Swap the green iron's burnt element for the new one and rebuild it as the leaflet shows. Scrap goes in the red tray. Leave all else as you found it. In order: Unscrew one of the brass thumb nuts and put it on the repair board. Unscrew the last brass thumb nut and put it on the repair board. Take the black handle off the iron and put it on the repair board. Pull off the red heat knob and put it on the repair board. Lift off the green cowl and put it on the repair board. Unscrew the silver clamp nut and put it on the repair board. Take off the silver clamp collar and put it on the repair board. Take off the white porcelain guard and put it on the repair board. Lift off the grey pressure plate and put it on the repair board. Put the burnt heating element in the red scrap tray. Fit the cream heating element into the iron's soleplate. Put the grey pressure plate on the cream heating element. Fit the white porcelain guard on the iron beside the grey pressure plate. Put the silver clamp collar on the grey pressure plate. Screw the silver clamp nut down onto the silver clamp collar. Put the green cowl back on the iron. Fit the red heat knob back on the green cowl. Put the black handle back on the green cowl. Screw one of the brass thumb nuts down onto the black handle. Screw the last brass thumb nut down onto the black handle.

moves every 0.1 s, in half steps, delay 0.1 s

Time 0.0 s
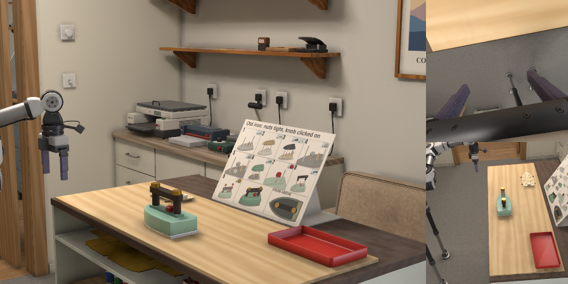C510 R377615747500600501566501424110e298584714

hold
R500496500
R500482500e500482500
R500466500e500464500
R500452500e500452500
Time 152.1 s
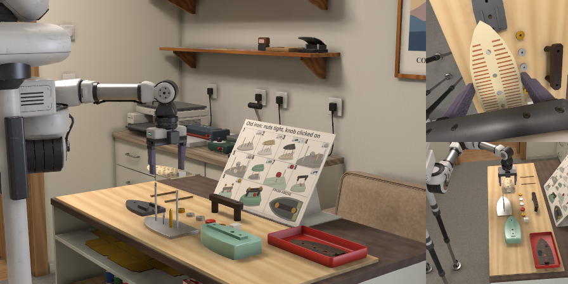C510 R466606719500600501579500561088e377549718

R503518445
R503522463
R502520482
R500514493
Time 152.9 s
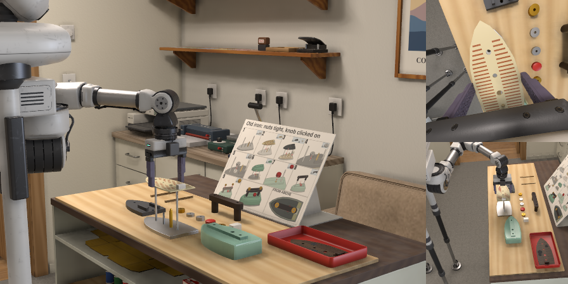C510 R467611706500600500579500561088e379550719

hold
R499500502
R499504502
R499508502
R500512500
R500512500
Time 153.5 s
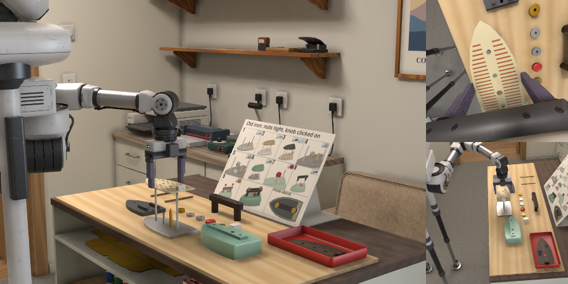C510 R467613706500600500579500561088e378551719

R500512500
R500510500
R500510500
R500510500
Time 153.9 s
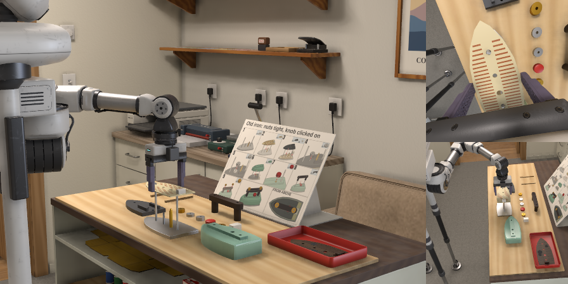C510 R467615706500600500579500561088e378552719

R500512500
R500512500
R500508500
R500504500
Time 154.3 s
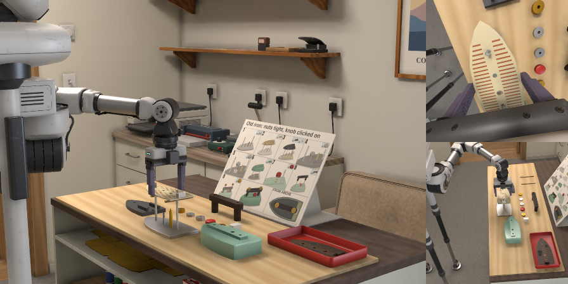C510 R467618706500600500579500561088e379553720

hold
hold
hold
R498520499
R498542499
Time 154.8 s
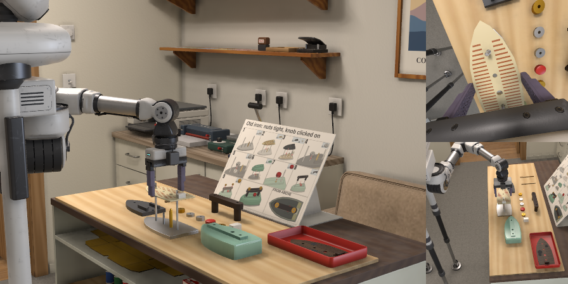C510 R467618706500600500579500561088e379553720

R501548498
R502542501
R500534500
R500530500
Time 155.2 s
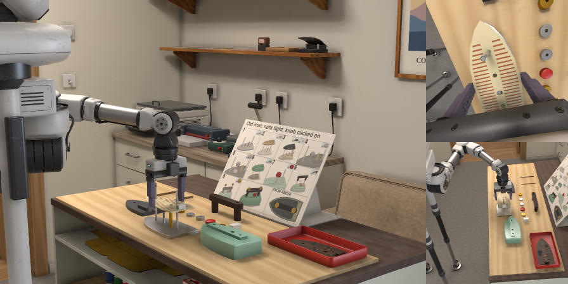C510 R467627706500600500579500561088e379557721

R500530500
R500530500
R500530500
R500528500
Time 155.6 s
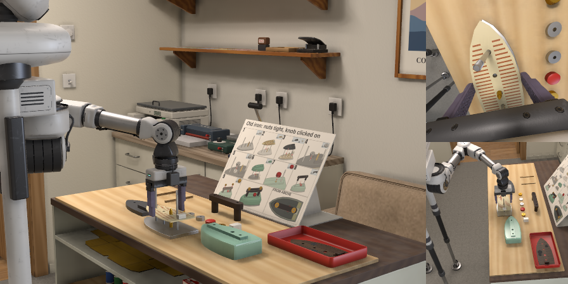C510 R467633706500600500579500561088e380561721

R500528500
R500526500
R500520500
R500514500
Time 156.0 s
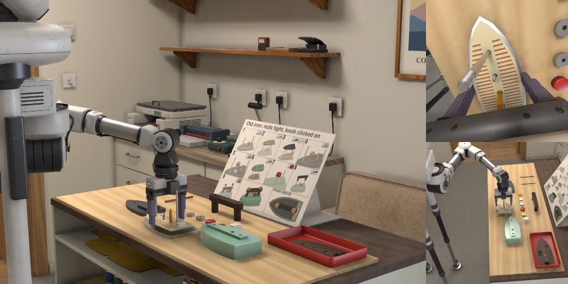C510 R467639706500600500579500561088e381564722

hold
hold
hold
R500500500500500500512
hold
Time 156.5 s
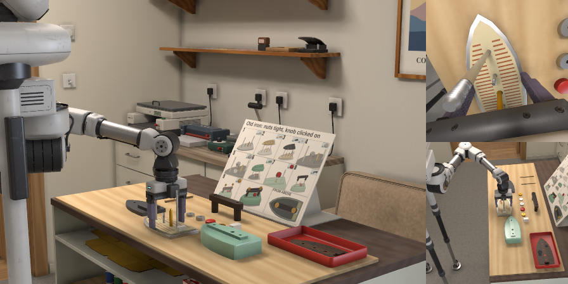C510 R467641706500600500579500561088e381565722

hold
hold
hold
hold
R500486500
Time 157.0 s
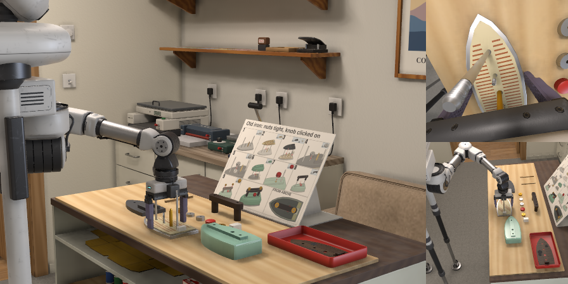C510 R467641706500600500579500561100e381565722

R500464500
R493438510
R486418529
R474418557
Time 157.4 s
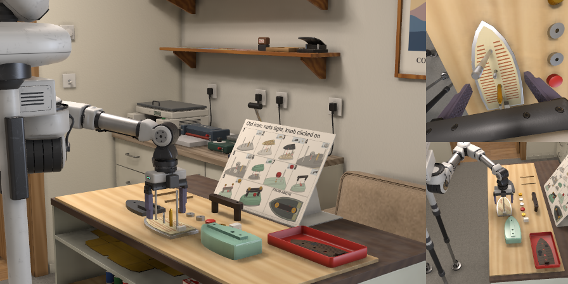C510 R466632707500600500579500561100e379561721

R463438581
R454464599
R451484607
R450500608
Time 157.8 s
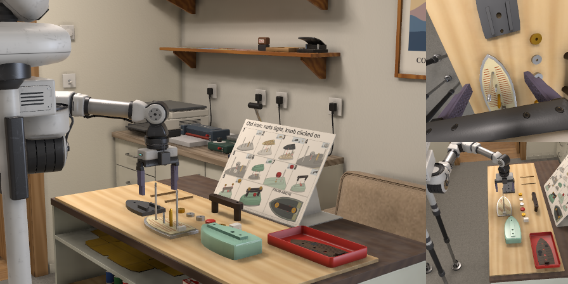C510 R458621725500600500579500561100e370555718

R451514607
R455528600
R459538591
R467544572
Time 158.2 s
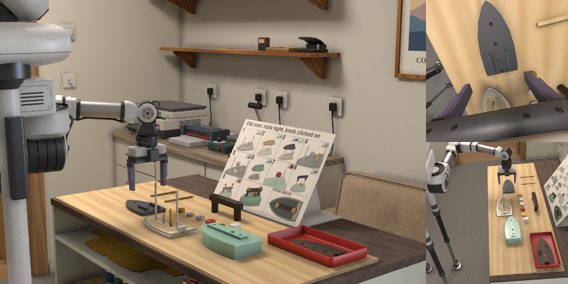C510 R448624746500600499579500561100e364559716

R477546549
R487540530
R493532514
R499520504
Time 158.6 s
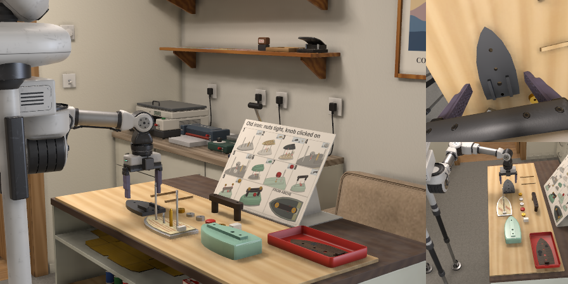C510 R443633755500600500579501561100e364564716

R500510500
hold
R500500500
hold
R500508500
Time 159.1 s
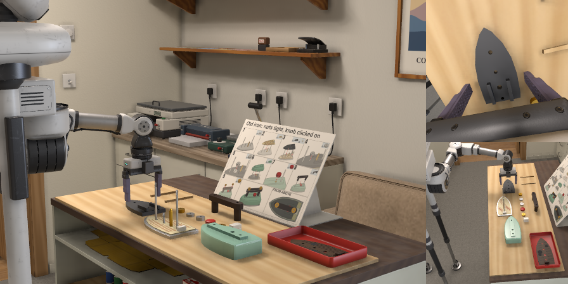C510 R443635756500600500579500561100e364565717

R499522502
R499534502
R499534502
R500528500e496524499
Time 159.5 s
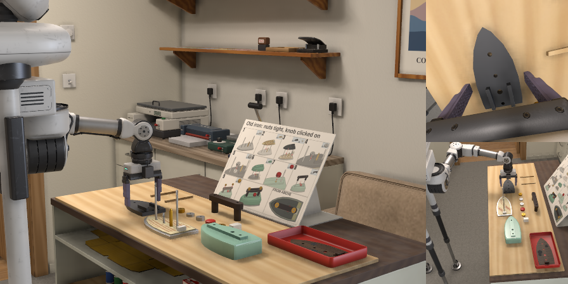C510 R443640756500600500579500561100e364567717

R500518500e498518503
R500512500
hold
hold
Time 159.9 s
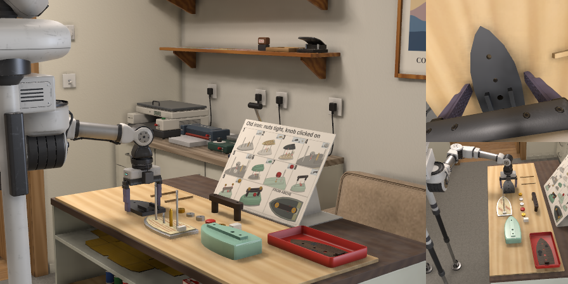C510 R443643756500600500579500561100e364570717

hold
R500498500500498500478
hold
R500500500
hold
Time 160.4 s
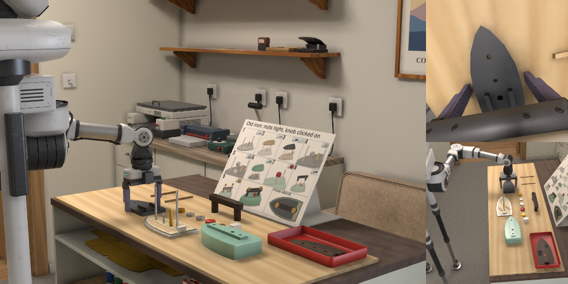C510 R443643756500600500579500561100e364571717

hold
hold
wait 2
R500480500
R500458500
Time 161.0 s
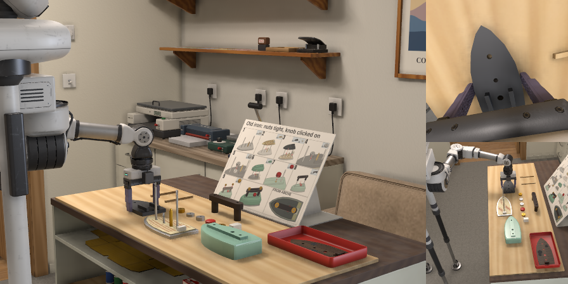C510 R443643756500600500579500561086e364571717

R502424497
R505396489
R511388476501502498500
R517396463
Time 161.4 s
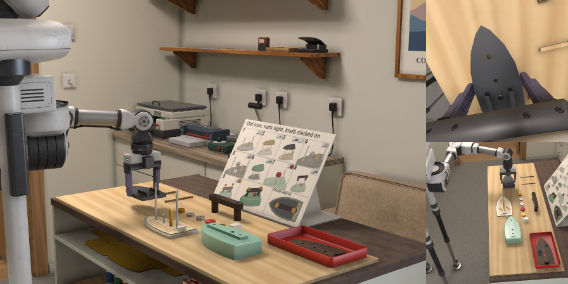C510 R444628755500600500579500561086e363564716

R524408446
R530416433
R535430422
R538444417
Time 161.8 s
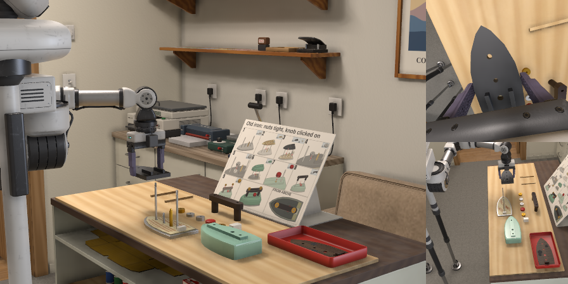C510 R449611743500600500579500561086e364554715

R540458411
R543468406
R543480406
R541492409
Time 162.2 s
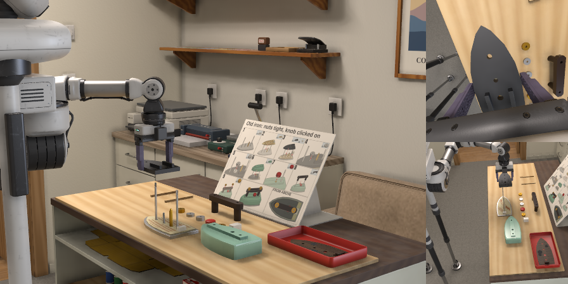C510 R458604724500600501579500561086e368547715

R535504422
R530514436
R519522457
R512524474
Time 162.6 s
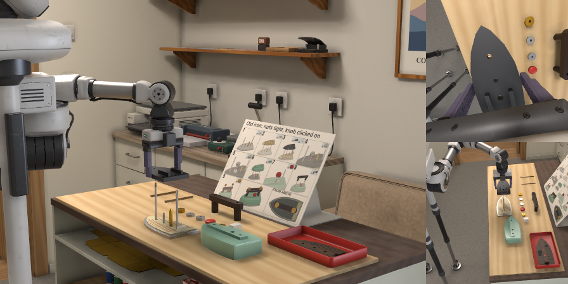C510 R465606709500600500579500561086e375545717

R505518489
R501510496
hold
hold
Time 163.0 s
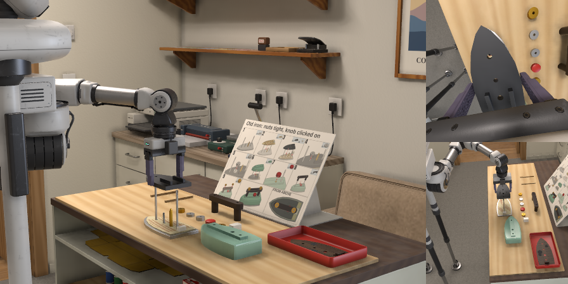C510 R466611707500600500579500561086e377547718

hold
R499494502
R499496502
R499500502
R500502500
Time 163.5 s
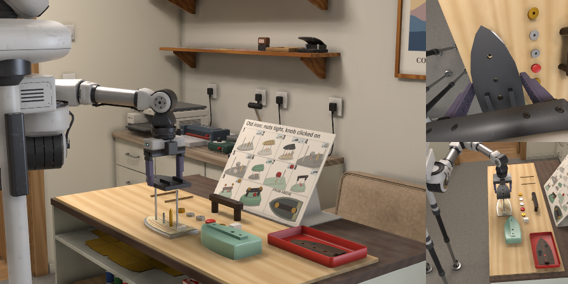C510 R466611707500600500579499561086e377547718

R498504499
R499504497
R500506500
R500506500
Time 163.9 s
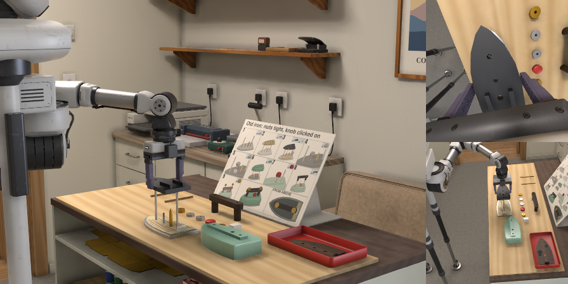C510 R466613707500600500579499561086e377548718

R500506500
R498504499
R500504500
R500506500
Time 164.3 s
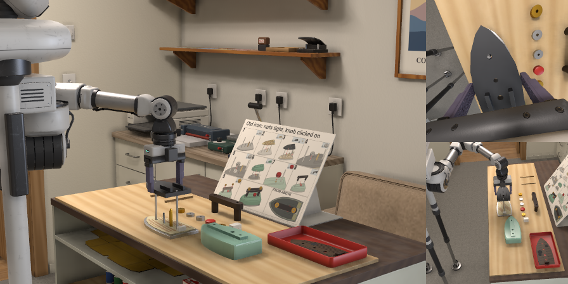C510 R466616707500600500579499561086e377549719

R500506500
hold
hold
R500494500
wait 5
R498494499
R499496497
R501496496
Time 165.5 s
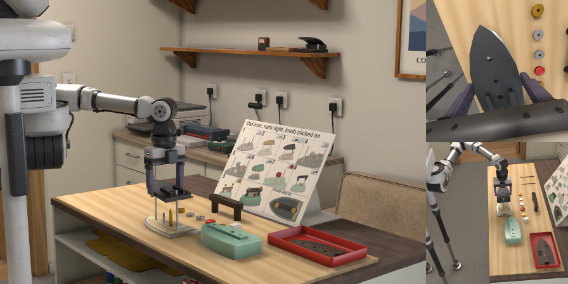C510 R466617707500600500579499561086e377550719

hold
R502496497
R503496499
R502496501
R501496503
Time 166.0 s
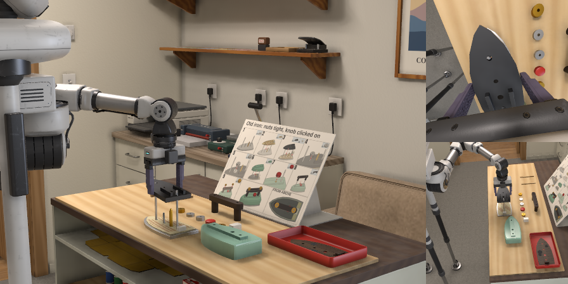C510 R466617707500600500579500561086e378550719

R499496502
R497496501
R496496499500500500500
R497496498
R498496496
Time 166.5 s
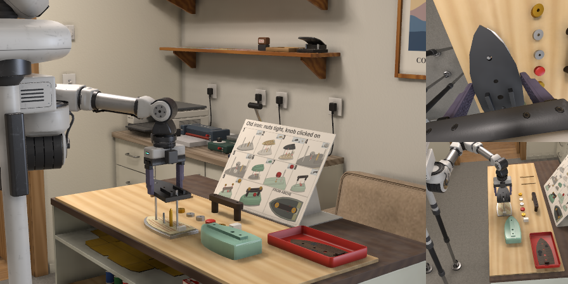C510 R466617707500600500579499561086e377550719

hold
R501494498
R501498498
R502500501
hold
